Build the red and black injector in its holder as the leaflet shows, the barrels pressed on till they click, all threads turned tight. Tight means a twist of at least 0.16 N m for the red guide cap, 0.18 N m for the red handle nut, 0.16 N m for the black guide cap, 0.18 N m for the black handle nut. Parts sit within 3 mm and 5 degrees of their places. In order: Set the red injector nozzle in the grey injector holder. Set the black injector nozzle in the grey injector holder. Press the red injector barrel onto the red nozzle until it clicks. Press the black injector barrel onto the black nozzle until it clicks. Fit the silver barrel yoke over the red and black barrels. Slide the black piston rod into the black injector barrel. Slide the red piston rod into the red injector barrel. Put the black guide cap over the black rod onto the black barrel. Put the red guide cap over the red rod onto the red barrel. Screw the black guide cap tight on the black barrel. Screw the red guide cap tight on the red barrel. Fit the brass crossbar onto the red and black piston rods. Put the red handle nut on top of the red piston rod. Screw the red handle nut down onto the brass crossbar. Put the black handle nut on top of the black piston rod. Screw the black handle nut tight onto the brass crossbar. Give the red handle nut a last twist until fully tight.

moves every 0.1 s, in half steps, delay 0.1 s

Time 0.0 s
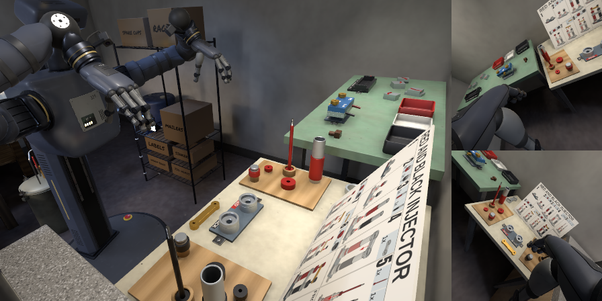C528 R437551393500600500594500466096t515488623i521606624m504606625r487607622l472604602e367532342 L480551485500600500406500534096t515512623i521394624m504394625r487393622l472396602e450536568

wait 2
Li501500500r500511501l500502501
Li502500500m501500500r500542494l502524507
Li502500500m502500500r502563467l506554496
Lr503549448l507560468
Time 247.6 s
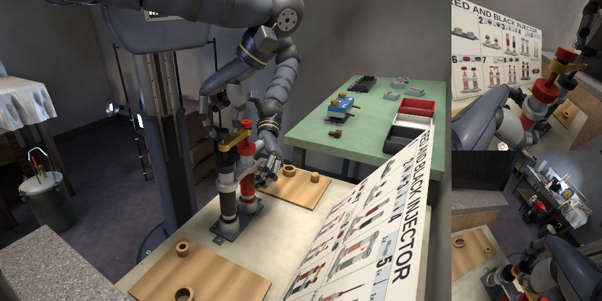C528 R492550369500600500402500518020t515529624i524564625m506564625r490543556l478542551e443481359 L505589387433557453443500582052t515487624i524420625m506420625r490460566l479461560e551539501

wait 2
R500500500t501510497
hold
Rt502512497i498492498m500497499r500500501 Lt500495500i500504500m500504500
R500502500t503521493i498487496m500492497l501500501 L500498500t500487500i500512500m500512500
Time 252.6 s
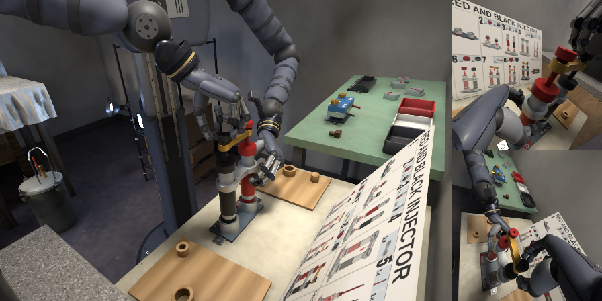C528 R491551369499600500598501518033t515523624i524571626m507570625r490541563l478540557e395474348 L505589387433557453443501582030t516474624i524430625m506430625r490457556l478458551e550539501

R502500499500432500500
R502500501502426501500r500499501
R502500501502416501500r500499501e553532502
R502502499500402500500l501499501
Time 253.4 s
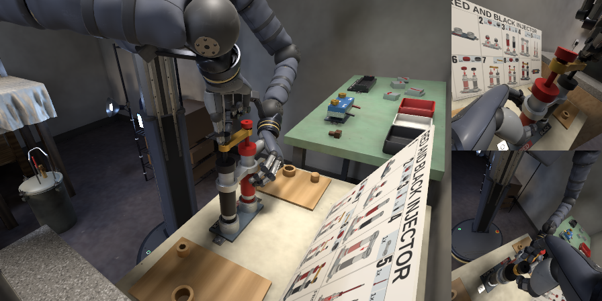C528 R492550368500600500515500599032t515523624i524570626m507570625r490540566l479539560e419485350 L505589387433557453443501582030t516475624i524430625m506430625r490457556l478458551e550539501

R502502499498388501500e591490533
R502502501498388501500
R502500499498390501500e563480529
R500500500498390501500
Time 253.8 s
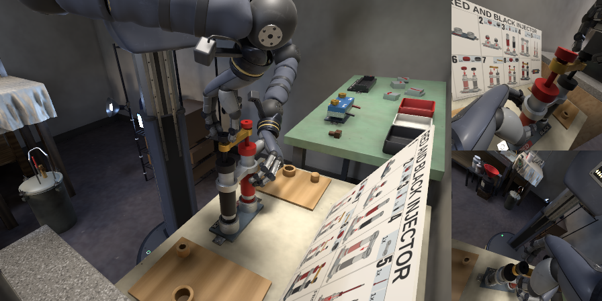C528 R492551369501600501429500570032t515523624i524570626m507570625r490540566l479539560e438484356 L505589387433557453443501582030t515475624i524430625m505429625r490457556l478458551e550539501

R500500500498416501500
R501500498498460499500
hold
hold
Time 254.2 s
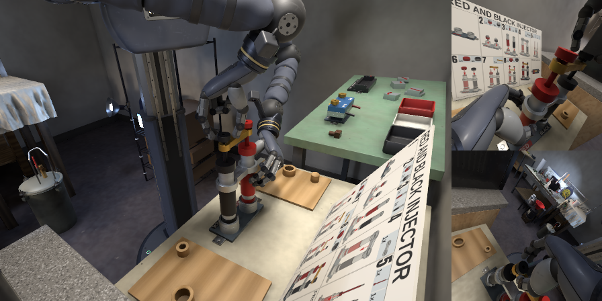C528 R492550369500600500402500519032t515523624i524570626m507570625r490540566l479539560e444481360 L505589387432557453443501582030t515475624i524430625m505429625r490457556l478458551e550539501

R500502500
hold
Rt500504501i500494500m499496501
R502500499
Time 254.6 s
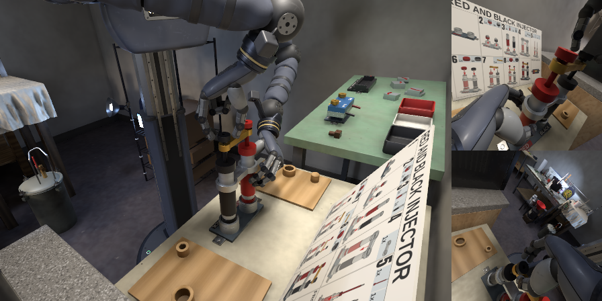C528 R492551369501600500402501518032t515523624i524570626m507570625r490540566l479539560e444481360 L505589387433557453443500582030t515475624i524430625m505429625r490457556l478458551e550539501

Rt500505500i500494500m500495500
R502500499t500506500i500496500m500494500
Rt501511497i499495498m500495498r500500499l500500499
Rt502521493i498490496m499492496r500500497l500500498
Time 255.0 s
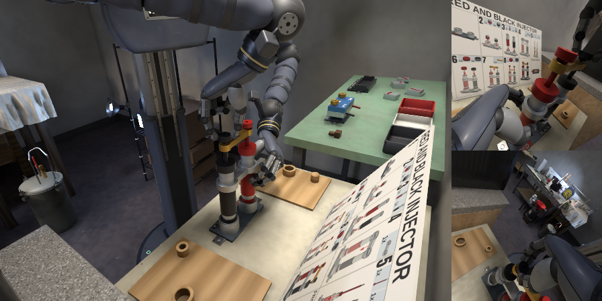C528 R493551369501600500402501518022t515527625i524565626m506565626r490540566l479539560e444481360 L505589387433557453443500582030t515475624i524430625m505429625r490457556l478458551e550539501

R502504501t503527489i498487495m499490494l501500497
R502508501t503525490i498486495m500489495r500500497e503500503
R501508498500524500500t502525490i498485495m500488495r500500497l501501497e496502499
R501508498500568500500t503529488i497483494m500486494r500500497e480516490
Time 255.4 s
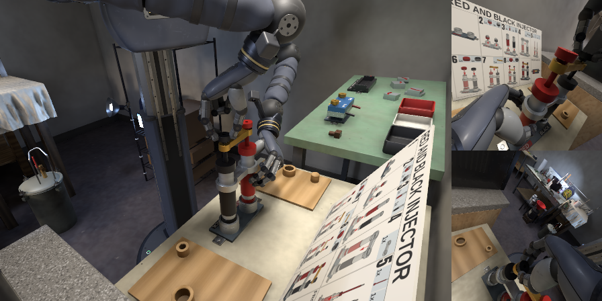C528 R493551369501600500402501518018t515531624i524564625m506564624r490540563l479539557e445481360 L505589387433557453443500582030t515475624i524430625m505429625r490457556l478458551e550539501

R499508498502600501500t504533485i497481493m499485493r500500497l500500498e466524480
R499508496502610501500t505536482i496479492m499483492r500501497l500500498e445522475
R499508496500612500500l500501498e434516470
R497508497500612500500t505535483r500501497l500501498e418514467
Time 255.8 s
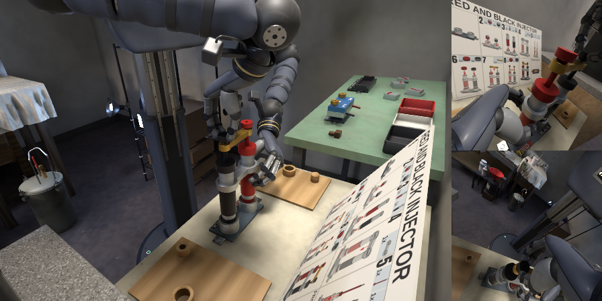C528 R493551369500600499432500574017t515531623i524564625m505564624r490540560l479539554e438484356 L505589387432557453443500582030t515475624i524430625m505429625r490457556l478458551e550539501

R499506498501612498500r500501498l500501498e405512468
R499508496501612498500t504534484i498479492m501484493
R497508497502612501500t504533485i498480492r500501499l500501499e398498479
R496508499500612500500t504532486i497481493m500485494r500501499e398488485
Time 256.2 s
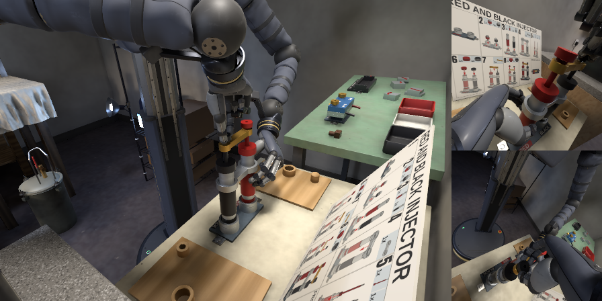C528 R492551368500600499510501599017t515531623i524564625m505564624r490541557l478541551e418486350 L505589387433557453443500582030t515475624i524430625m505429625r490457556l478458551e550539501

R496508499500604500500t504530487i496483494m499485494e413478491
R498508499501590498500t504529488i497484494m499486494r499501499e437462495
R499508498501580498500t504528488e461450498
R498508499500570500500t504527489m500487495e477444500
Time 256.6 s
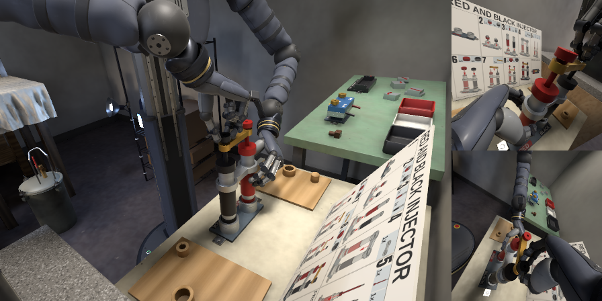C528 R492551368500600499581501559017t514531623i524564625m505564624r490542556l478542551e401480348 L505589387433557453443501582030t515474624i524430625m505429625r490457556l478458551e550539501

R498508499502560501500r500501500e494452500 Le499504502
R498508501502554501500e489480501
R498508501502552501500e484516500
R498508501499558502500e475556500 Le496498499
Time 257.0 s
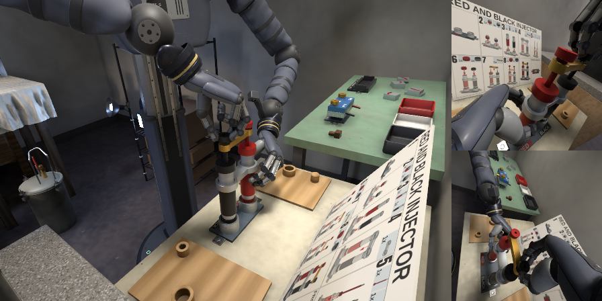C528 R492551369500600500598500518017t514531623i525563625m506564624r490543556l478542551e398471348 L505589387432557453443501582030t515475624i524430625m505429625r490457556l478458551e551539501

R498508499499572502500t505528488m500486494e479578503
R498508499500582500500e501568504
R501508498500592500500
R502508501500604500500t505530487i496483494
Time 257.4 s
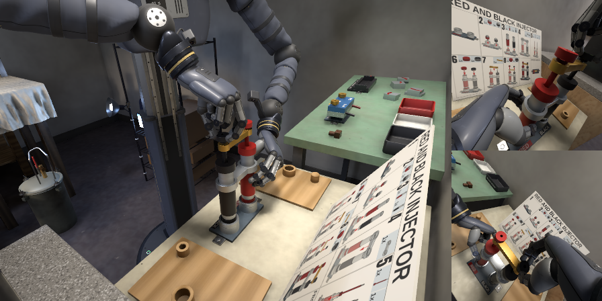C528 R491551369500600500593500464018t514531623i525563625m506564624r490543556l478542551e395483348 L505589387433557453443501582030t515474624i524430625m505429625r490457556l478458551e550539501

R502508501500610500500e582552510
R502508501499610502500e599548516
R502506501499578502500e574534516
R499506502499534502500
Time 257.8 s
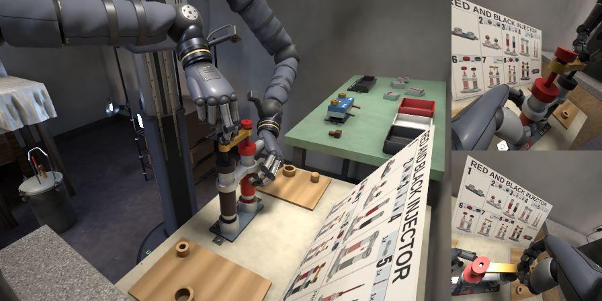C528 R492551369501600500541500409018t515531623i523564625m506564624r490543556l478542551e410494350 L505589387433557453443500582030t515475624i524430625m505429625r490457556l478458551e550539501

Rt505531487i497481493
hold
hold
R501502498t502518494i499489497m500492497
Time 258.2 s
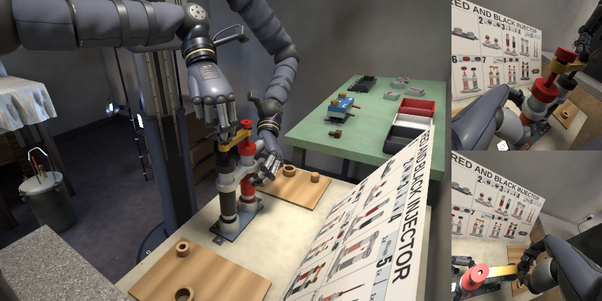C528 R492551369501600500534500406018t515531623i523564625m506564624r490543556l478542551e414496351 L505589387433557453443501582030t515474624i524430625m505429625r490457556l478458551e550539501

R501498498499492502500t500502500i500499500m500499500
R499498498500454500500t500499500i500501500m500501500
R499498498502412501500t500498500i500502500m500503500e419464484
R496500499502394501500t500497500i500503500m500504500
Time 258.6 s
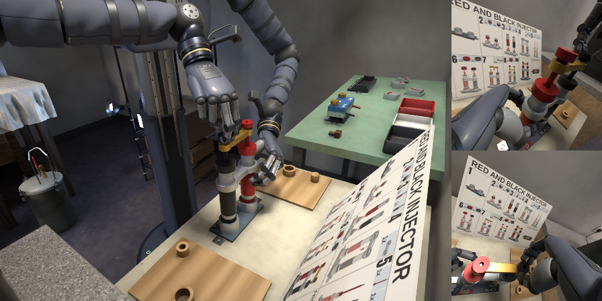C528 R492551369500600500548500412021t515529624i524565625m506565625r490543556l478542551e410494350 L505589387432557453443500582030t515475624i524430625m505429625r490457556l478458551e550539501

R496500499500392500500t499495500i500504500m500505500r500499502l500499501e421454493
R501500498501404498500i500505499r500497503l500499504e450440495
R503498497502418499500t500497500r500497504l500499503
R501498496502426501500i500501500r500499506l501499505
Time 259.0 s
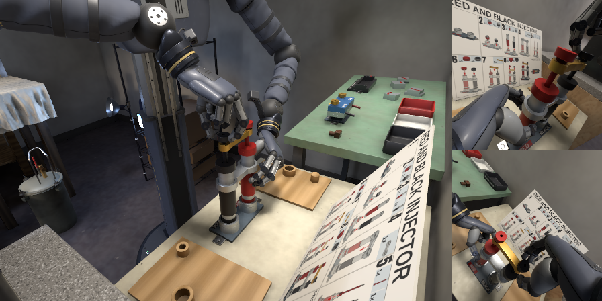C528 R491551369499600500597501477032t515524624i524571625m506570625r490541559l478540553e395483348 L505589387433557453443500582030t515474624i524430625m505429625r490457556l478458551e550539501

R501498496501434498500i500499501m500500501r500500505
R503500497501442498500r500500504l500500503
R503500497500444500500l500500502e517486498 Le498500499
R502500499500442500500r500500502
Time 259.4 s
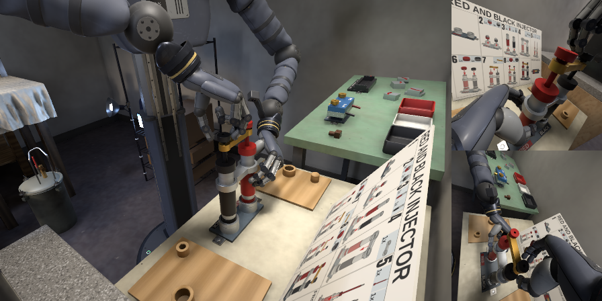C528 R491551369499600500598501520032t515523624i524571626m506570625r490540564l478540557e395475348 L505589387433557453443500582030t515474624i524430625m505429625r490457556l478458551e550539501

R502500499500434500500
R500502500502426501500l501500501e527544501
R502500501502420499500
R504500499501406498500l501499501e569526504
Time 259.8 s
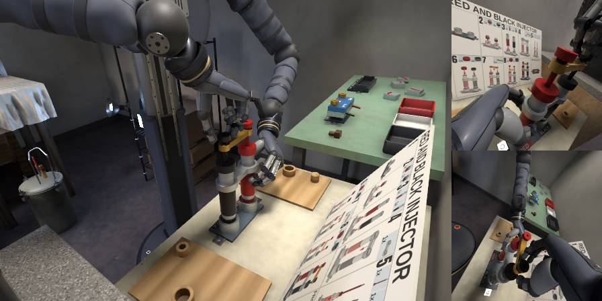C528 R492551368499600500577501564032t515523624i524570626m506570625r490540566l478540559e400480348 L505589387433557453443500582030t515474624i524430625m505429625r490457556l478458551e550539501

R504502499498394499500
R504500499498390499500
R504500501499390502500e601502523
R502500501499390502500
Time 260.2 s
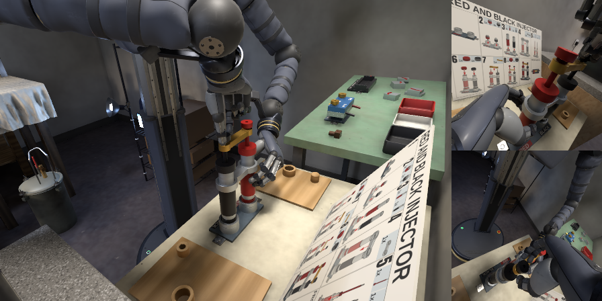C528 R492551368501600500500500600032t515523624i524570626m506570625r490540566l479539560e417486350 L505589387432557453443500582030t515475624i524430625m505429625r490457556l478458551e551539501

R502500499498390501500e595488532
R502502501498390501500
R502500501498390499500e563482529
R501502498498390499500
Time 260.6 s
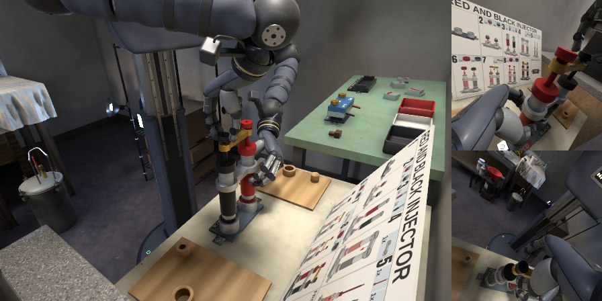C528 R493551369501600501426500567032t515523624i524570626m506570625r490540566l479539560e437484356 L505589387432557453443500582030t515475624i524430625m505429625r490457556l478458551e551539501

R501500498498404501500e534476520
R500500500498446501500
R501502498498482499500
hold
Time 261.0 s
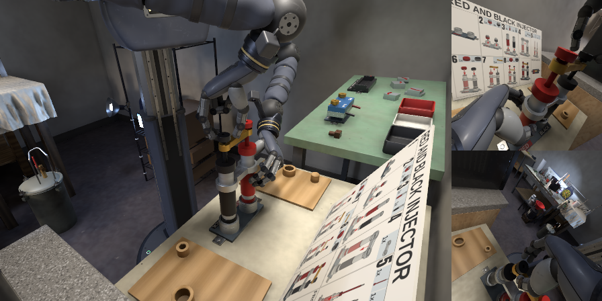C528 R493551369500600500402500518032t515523624i524570626m506570625r490540566l479539560e445480360 L505589387432557453443500582030t515474624i524430625m505429625r490457556l478458551e550538501

hold
hold
Ri500497500m500498500
Rt500504501i500494500m500495500
R502500501i500494500m500495500
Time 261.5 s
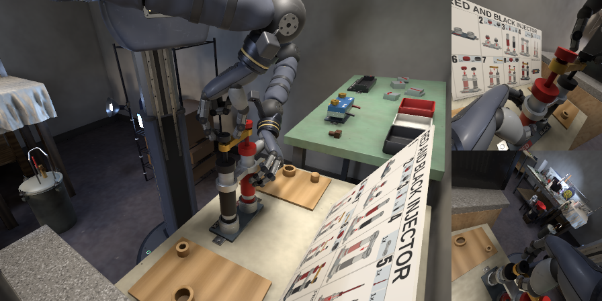C528 R493551369500600500402500517032t515523624i524570626m506570625r490540566l479539560e445480360 L505589387432557453443500582030t515474624i524430625m505429625r490457556l478458551e550538501

Rt500504500i500494500m500495500
Rt500506500i500499500m500496500
Rt501512497i499494498m500495498r500500499l500500499
Rt503527490i498486495m500489494r500500497l500500498
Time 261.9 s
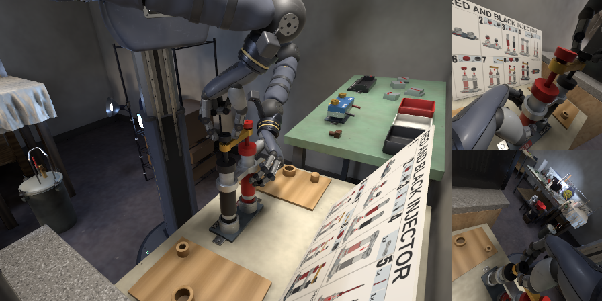C528 R493551369500600500402500518022t515528625i524565626m506564626r490540566l479539560e445480360 L505589387433557453443500582030t515475624i524430625m505429625r490457556l478458551e550538501

Rt504535483i497480492m499483491l501500497
Rt503532486i497482493m499485493r500500497
Rt503532486i497480493m499483493r500500497l501501497
Rt504532486r500500497
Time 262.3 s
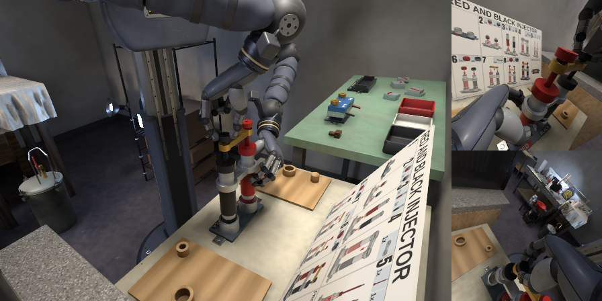C528 R493551369500600500402500518018t515531624i524564625m505563625r490540563l479539557e445480360 L505589387432557453443500582030t515475624i524430625m505429625r490457556l478458551e550538501

Rt504531487i497481493m501485493r500500497l500500498
Rt503528489i497484494m501487494r500500497l500500498
R501504498t503523492i497487496m501490496l500500498
R501508498500502500500t502520493i498488496m500491496r500501498l500501498
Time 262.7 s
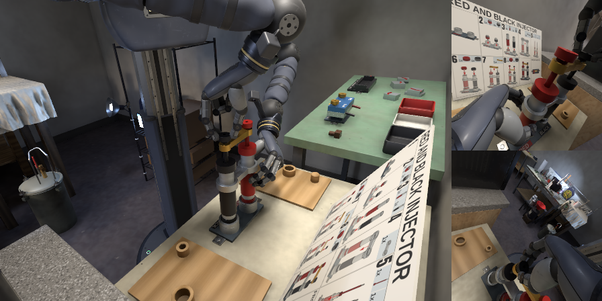C528 R493551369500600500402500518018t515530624i524563625m506563625r490540559l479540554e445480360 L505589387432557453443500582030t515475624i524430625m505429625r490457556l478458551e550538501

R501510498500534500500t502517495i498490497m500493497r500501498l500501498
R501508498500578500500t502516495
R501508496500604500500t504517495i498489497m500492497r499501499l500501499e458522480
R499508496500610500500t505522493i498487496m500490496e447514473
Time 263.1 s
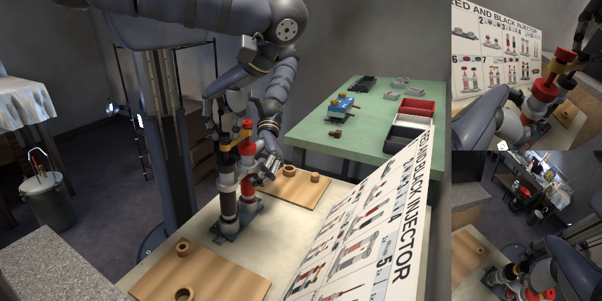C528 R493551369500600500415500553019t513530624i524563625m506563625r490541557l479541552e443483359 L505589387432557453443500582030t515474624i524430625m505429625r490457556l478458551e550538501

R499508496500612500500t505526491i497485495m500488495r500502499e432514469
R499508498500612500500t505527490e413516468
R497508497501612498500t505526490e399512469
R497508497501612498500e393508473
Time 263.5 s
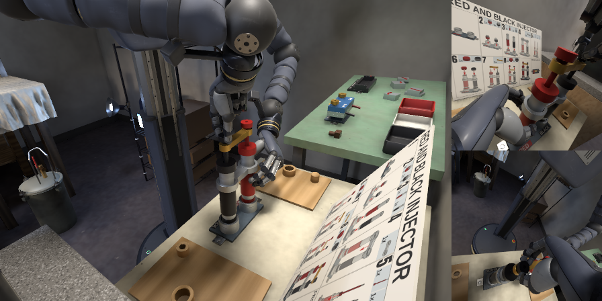C528 R493551369500600499483501598018t513530624i524563625m506563625r490543556l478541551e428485353 L505589387432557453443500582030t515474624i524430625m505429625r490457556l478458551e550538501

R497508497502612501500e398502481
R497508497502610501500e404488487
R499508498500600500500e417478492
R498508499500588500500t506525491e443462495
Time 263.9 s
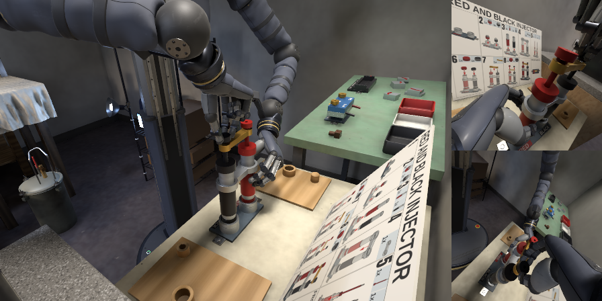C528 R492551369499600499553501585018t513530624i524563625m506563625r490543556l478541551e407484349 L505589387433557453443500582030t515474624i524430625m505429625r490457556l478458551e550538501

R496508499500580500500e464446496
R498508499500570500500
R498508499500560500500e490464499
R498508501502554501500t506524492i498486495m499489496e485496500 Le495498503
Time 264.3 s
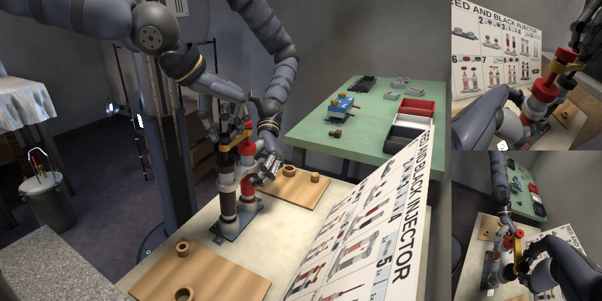C528 R492551369499600499592501540018t514530624i524563625m506563625r490543556l478541551e398474348 L505589387433557453443500582030t515474624i524430625m505429625r490457556l478458551e550539501

R497508503502554501500e479532503 Le500504500
R498508501500560500500e479552503
R499508498500570500500
R498508499500574500500
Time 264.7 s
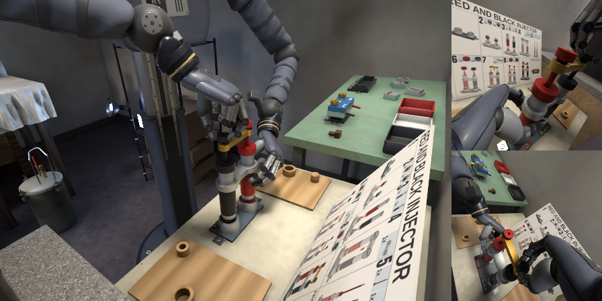C528 R492551369500600500600500492018t515529624i524562625m506562625r490543556l478541551e395478348 L505589387433557453443500582030t515474624i524430625m505429625r490457556l478458551e550538501

R500508500499586502500t505523492i497487496m500491497
R502508501499602502500e559552505
R502508501500610500500e580548509
R501508502500610500500t504522493e593550517
